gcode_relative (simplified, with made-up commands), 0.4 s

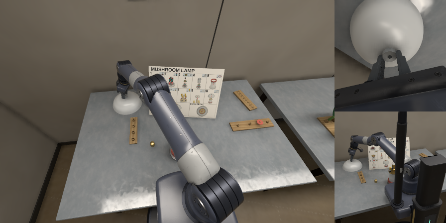R 684 340 79, 8 23 -97, -94 35 0, 27. Base. Head -7 53. Camera 16 146 750, 60 -7 -80, -12 -99 0

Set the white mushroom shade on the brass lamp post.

G91 G1 X-2.6 Y-3.7 Z47.7 A0.0 B0.0 C0.3 S0.0
